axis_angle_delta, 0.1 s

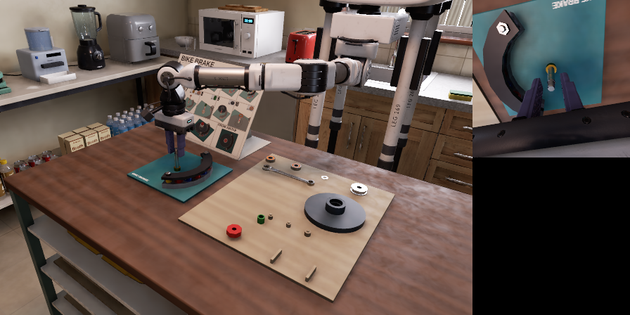R 797 -304 76, 0 0 -100, 4 -100 0, 28. Base. Camera 1441 361 536, -73 -51 -46, -58 81 2

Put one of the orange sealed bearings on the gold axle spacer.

position: -0.3 0.3 3.2; rotation: 0.90 0.38 0.21 0.1
base: 0.0 0.0 0.0
